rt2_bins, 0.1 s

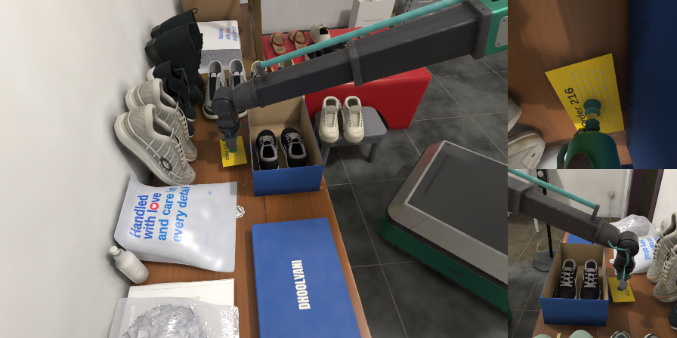R 742 508 445, 0 0 -100, -66 -75 0, 0. Camera 238 917 1101, 46 -46 -76, -75 -66 -6

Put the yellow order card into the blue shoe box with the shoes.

0 128 129 146 128 128 126 255
